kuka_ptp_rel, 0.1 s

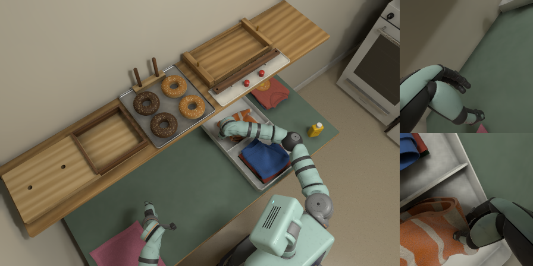R joints 90 50 -63 75 100 -103 -20, 667 -245 74, 30 -69 -65, 12 71 -69, 6, tips 16 30 104, 18 49 105, 3 47 105. L joints 54 91 -22 120 100 -76 54, 531 301 166, 9 -2 -100, -96 27 -9, 44, tips 13 -11 105, 18 -68 105, 3 -68 105. Torso joints 145. Base. Camera 187 306 1473, 36 -27 -89, -62 -79 -1

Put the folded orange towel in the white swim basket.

R: PTP_REL {A1 0.83, A2 -1.08, A3 -1.23, A4 -0.80, A5 -0.16, A6 -1.86, A7 0.84}
R: GRIP(0.4)
L: GRIP(44.3)
